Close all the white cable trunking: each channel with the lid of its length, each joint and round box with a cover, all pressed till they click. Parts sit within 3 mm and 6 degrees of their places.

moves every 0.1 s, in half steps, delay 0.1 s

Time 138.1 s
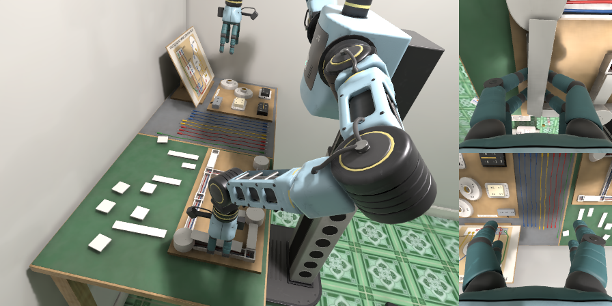C537 R512571513500600500483500401111t519434631i519566631m481566631r481434631e579500547 L513652350500600500518500598008t519512629i519488629m481488629r481512630e555546310

L503488501t500499500i500504499m500505498r500495498
L509486500i500503499m500503499r500496498
L515490499t500498500i500503500m500504499r500496499
L519500497t500499500i500501500m500500501r500499500
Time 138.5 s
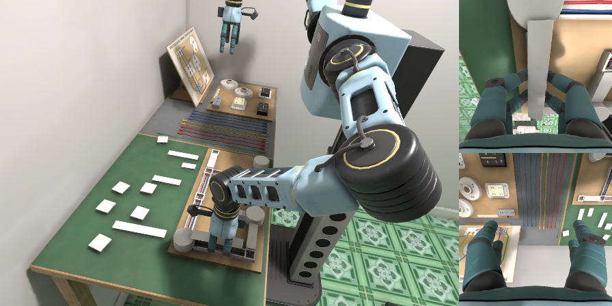C537 R512571513500600500483500401111t519434631i519566631m481566631r481434631e579500547 L514650350500600500518500598005t519511629i519491628m481491628r481509628e555545310

L519504497t500500501i500499501m500499501r500501501
L513504499t500501501m500498501r500502501
Li500498501m500497501r500503502
L503500501t500502500i500497501m500496501r500504501
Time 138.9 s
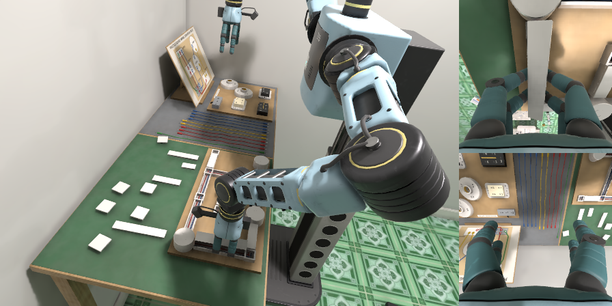C537 R512571513500600500483500401111t519434631i519566631m481566631r481434631e579500547 L516651350500600500518500598006t519512630i519490629m481491629r481509629e557545309

Lr500504501
Lt500502501i500497501m500497501
hold
L500502500t500501501i500498501m500498501r500502501
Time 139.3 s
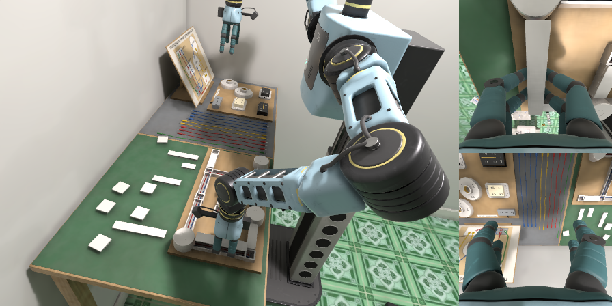C537 R512571513500600500483500401111t519434631i519566631m481566631r481434631e579500547 L516651350500600500518500598011t519514631i519487630m481487630r481513630e557545309

L500504500t500503500i500496501m500496501r500504501
Lt500504500i500495501m500495501r500505501
hold
Lt500502500i500497500m500497500
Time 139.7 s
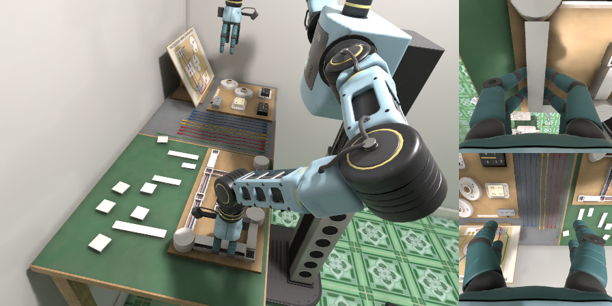C537 R512571513500600500483500401111t519434631i519566631m481566631r481434631e579500547 L516651349500600500518500598018t519517631i519483631m481483631r481517631e556545309

L503500501t500503500i500497500m500496500r500503500
Lm500497500r500503500
hold
L502500499
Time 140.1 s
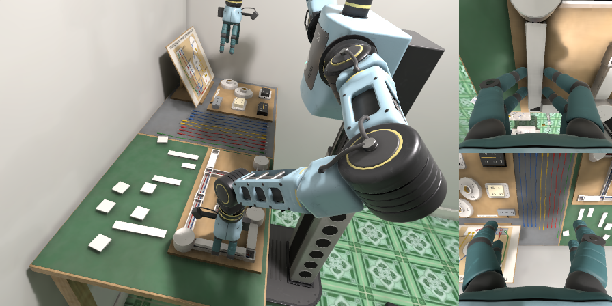C537 R512571513500600500483500401111t519434631i519566631m481566631r481434631e579500547 L516651349500600500518500598024t519520631i519480631m481480631r481520631e556545309

Lt500502500i500498500m500498500r500502500
hold
L503502501
hold
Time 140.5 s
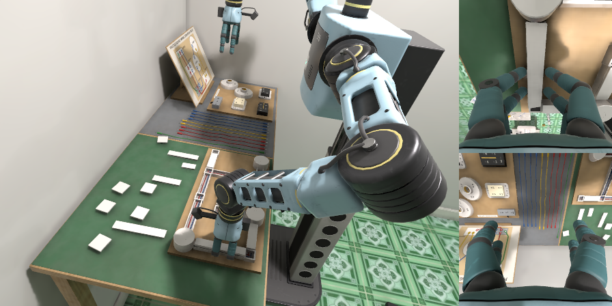C537 R512571513500600500483500401111t519434631i519566631m481566631r481434631e579500547 L516652349500600500518500598028t519522631i519478631m481478631r481522631e556545309

L501502502
hold
hold
L502500499
hold
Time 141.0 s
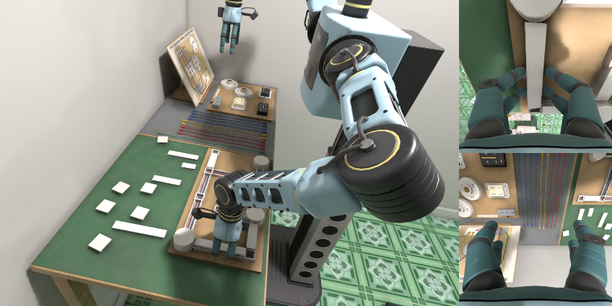C537 R512571513500600500483500401111t519434631i519566631m481566631r481434631e579500547 L516652349500600500518500598028t519523631i519478631m481478631r481522631e556545310

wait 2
L497496504488502502500t500502500i500498500m500498500r500502500
L494494506475502505500
L488494507466502505500t500501500
L488496507466502505500
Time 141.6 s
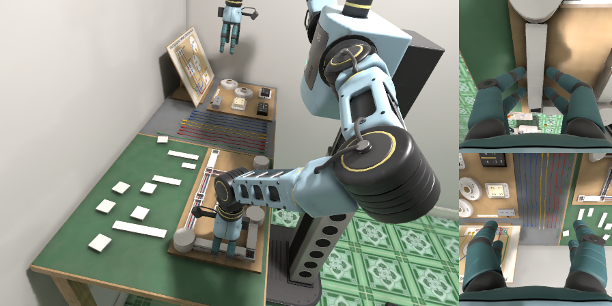C537 R512571513500600500483500401111t519434631i519566631m481566631r481434631e579500547 L515652349499600494519506598031t519524631i519477631m481476631r481523631e554547310

L489498506477502504500
hold
L501498502496500502500
hold
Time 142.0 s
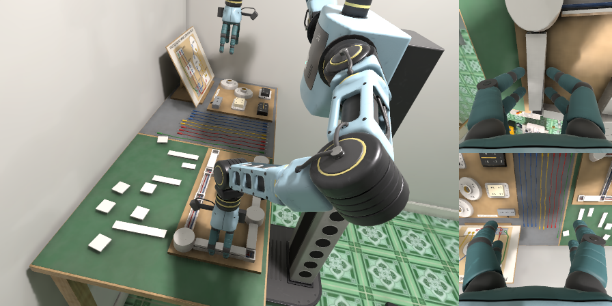C537 R512571513500600500483500401111t519434631i519566631m481566631r481434631e579500547 L513651350497598479520521596032t519524631i519476631m481476631r481524631e550551312

hold
Lt500495500i500506500m500505500r500495500
hold
Lt500495500i500506500m500505500r500495500
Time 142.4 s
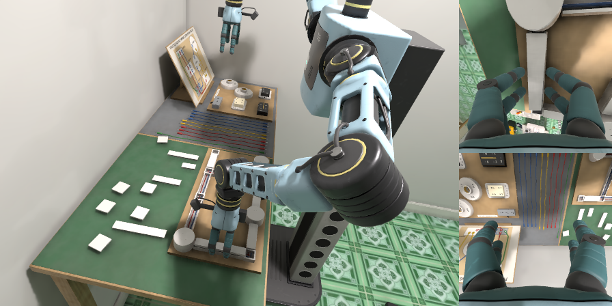C537 R512571513500600500483500401111t519434631i519566631m481566631r481434631e579500547 L513651350497598479519522596030t519523631i519477631m481477631r481523631e550551312

Lt500495500i500505500m500505500r500495500
Lt500494498i500509497m500508497r500491497
Lt500485494i500524489m500522490r500477490
Lt500478489i500534481m500532483r500467482
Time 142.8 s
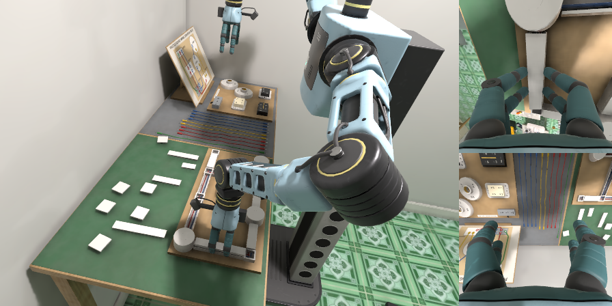C537 R512571513500600500483500401111t519434631i519566631m481566631r481434631e579500547 L513651350497598479519522596021t519519632i519481632m481481631r481519632e550551312

L501492502t500481491i500530484m500528486r500471485
L502484504502500499500t500482492i500529485r500472486
L501478502511500499500
L501476497523498496500t500482492i500531483m500529485r500471485
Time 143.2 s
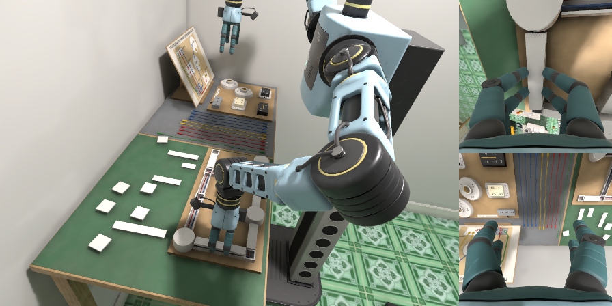C537 R512571513500600500483500401111t519434631i519566631m481566631r481434631e579500547 L513650350497598479520521596019t519517630i519482631m481483630r481518630e550550312

L499476494532498496500t500481492
L497476495534496495500
L498484496523498496500
hold
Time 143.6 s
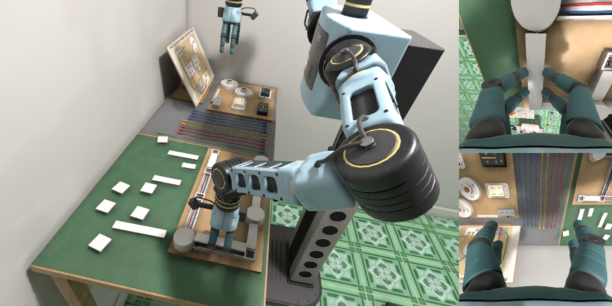C537 R512571513500600500483500401111t519434631i519566631m481566631r481434631e579500547 L513646350499600495519505598018t519517630i519483631m481483630r481517630e556545309

hold
hold
hold
L504508500
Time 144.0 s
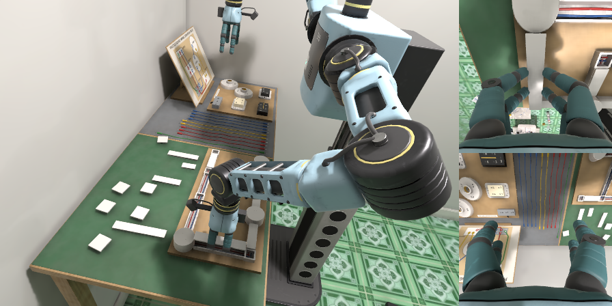C537 R512571513500600500483500401111t519434631i519566631m481566631r481434631e579500547 L513645350500600500518500598018t519517630i519483631m481483630r481517630e557543309

L504518500
L504524500
L503524501
L501522502
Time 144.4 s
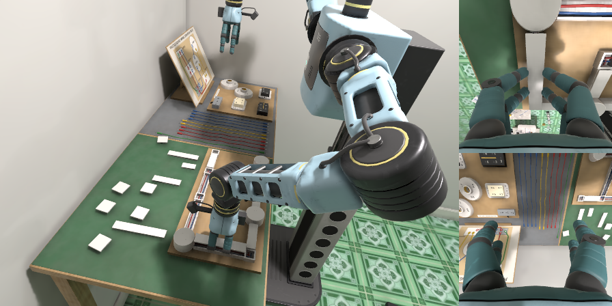C537 R512571513500600500483500401111t519434631i519566631m481566631r481434631e579500547 L513648350500600500518500598018t519517630i519483631m481483630r481517630e556545309

L501518502
L503516501
L504514500
L503512501
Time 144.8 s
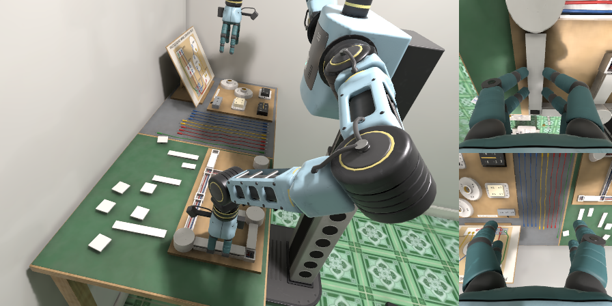C537 R512571513500600500483500401111t519434631i519566631m481566631r481434631e579500547 L513652350500600499518500598018t519517630i519483631m481483631r481517630e554546310

hold
hold
hold
L503512501
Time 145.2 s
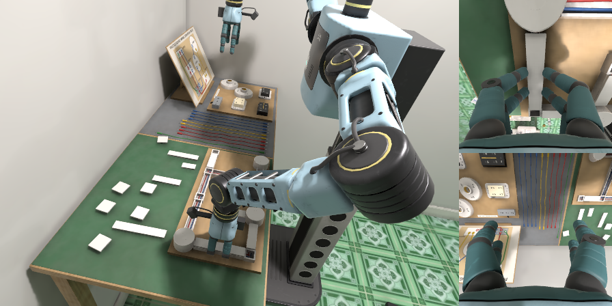C537 R512571513500600500483500401111t519434631i519566631m481566631r481434631e579500547 L513652350500600499518501598018t519517630i519483631m481483630r481517630e554547310

L503518501
L503522501
L503524501t500481491m500530484r500470484
Lt500480491i500532482m500531483
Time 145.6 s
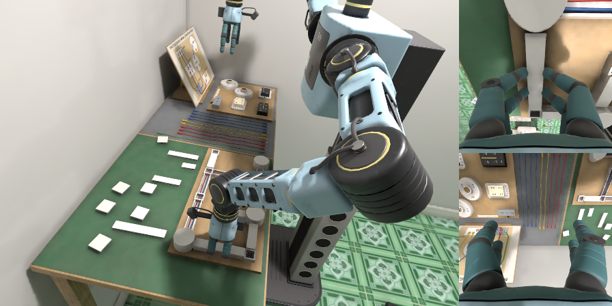C537 R513571513500600500483500401111t519434631i519566631m481566631r481434631e579500547 L513653350500600499518501598018t519517630i519482631m481482630r481517630e554547310

L502520499502500499500t500480491i500534481m500532482r500469483
L502504499t500478490i500537479m500535480r500467481
L502490499t500477488i500538477m500536478r500465479
L502488499m500537478
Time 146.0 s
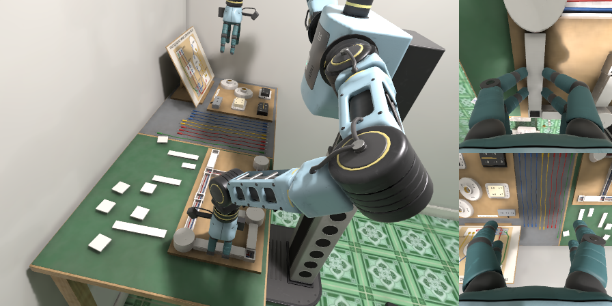C537 R513571513500600500483500401111t519434631i519566631m481566631r481434631e579500547 L513653350500600499518501598018t519516629i519482630m481482630r481516630e554547310

hold
L503490501
Lm500536478
hold
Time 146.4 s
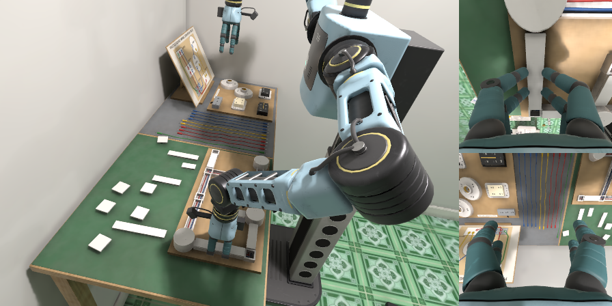C537 R512571513500600500483500401111t519434631i519566631m481566631r481434631e579500547 L513653350500600500518500598018t519517629i519482630m481482630r481517630e554547310

Lt500482492i500530485m500528486r500472485
L503494501t500494498i500511497m500510497r500490497
L503496501t500501500i500499500m500499500r500501500
Lt500503500i500497500m500497500r500503500
L503494501t500500499i500500499m500500499r500500499
L501478502500498500500t500501499i500499499m500499499r500501499
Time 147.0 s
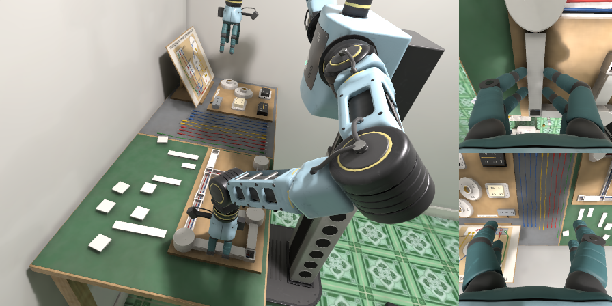C537 R512571513500600500483500401111t519434631i519566631m481566631r481434631e579500547 L513652350500600500518500598024t519519630i519479631m481480631r481520631e554547310

L498462501500494500500t500508501i500491500m500492500r500509500
L489450506500480500500t500512502i500488501m500489501r500512501
L477452513500468500500m500490501r500511501
L461464521500458500500t500506500i500494500
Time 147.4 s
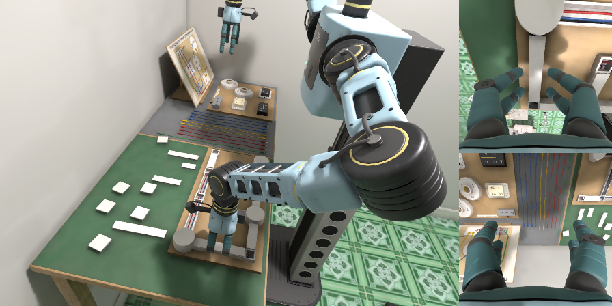C537 R512571513500600500483500401111t519434631i519566631m481566631r481434631e579500547 L512646350500600500511500599040t519528631i519472631m481473631r481528631e556544309

L446478527500456500500t500503500m500496500
L437490530500456500500m500498500
L431496533500456500500r500501500e444528519
L430498534501456502500e441528526
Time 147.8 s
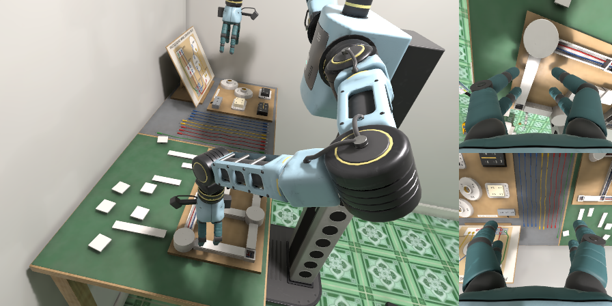C537 R512571513500600500483500401111t519434631i519566631m481566631r481434631e579500547 L502642355500600500485500599048t519532631i519468631m481468631r481532631e552547311

L430498534501454502500e440524528
L431498536501454502500
L431498536498456501500
L431498536498456501500
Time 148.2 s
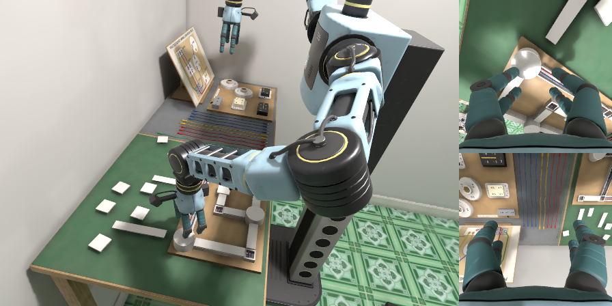C537 R512571513500600500483500401111t519434631i519566631m481566631r481434631e579500547 L489642361500600500458500591048t519532631i519468631m481468631r481532631e542551315

L430500534499456503500
L430498534501456502500
L430498534501456502500
L430498534501456502500
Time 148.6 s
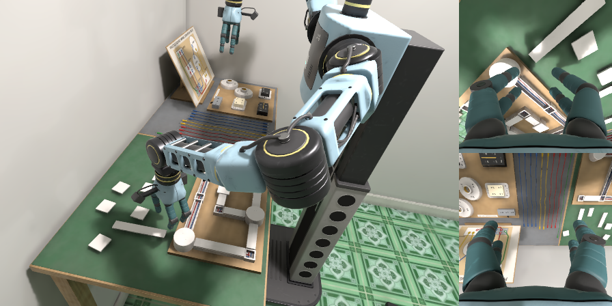C537 R512571513500600500483500401111t519434631i519566631m481566631r481434631e579500547 L476642367501600500435500576048t519532631i519468631m481468631r481532631e532556322

L430498534499454503500
L430498534499456503500
L431498533498456501500
L439502531498456501500
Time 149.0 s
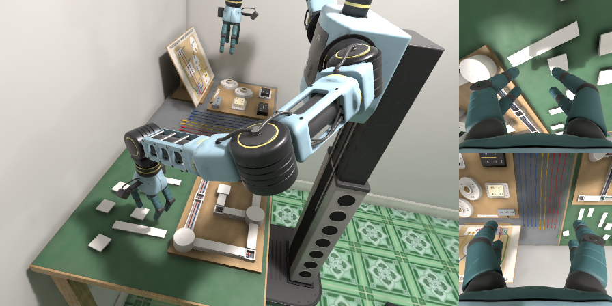C537 R512571513500600500483500401111t519434631i519566631m481566631r481434631e579500547 L464642373501600500417500555048t519532631i519468631m481468631r481532631e523559330

L450510525499456503500e463512552
L464518518499462503500e473510542
L478524510499472503500
L489518506501484502500
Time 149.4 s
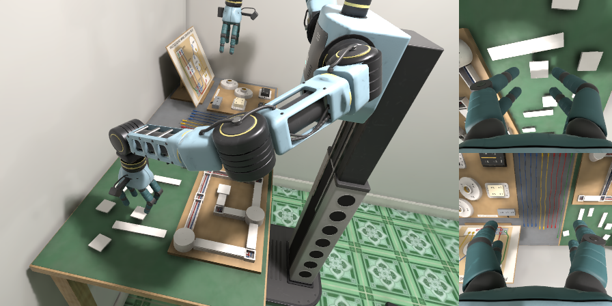C537 R512571513500600500483500401111t519434631i519566631m481566631r481434631e579500547 L455644377501600500405501533048t519532631i519468631m481468631r481532631e517562339

hold
hold
hold
L502516499
L500534500498500501500
